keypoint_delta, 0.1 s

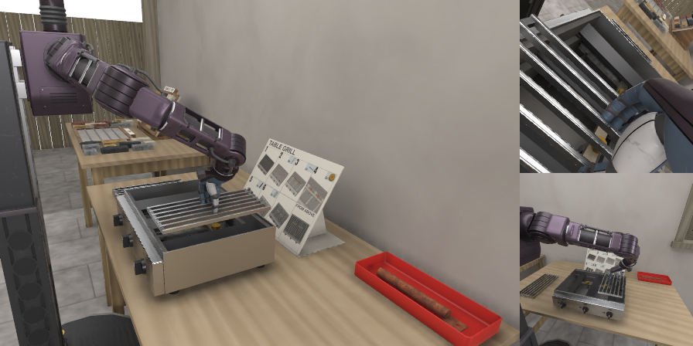R -122 378 880, -1 100 2, -55 -2 84, 47, tips 12 9 105, 17 69 105, 3 68 105, -10 68 102, -23 64 91. Base. Camera 537, 1 31 95, 100 -3 0

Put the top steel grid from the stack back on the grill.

R506515490492499511509500486t501540487i500477495m500486497r500494500l500500500
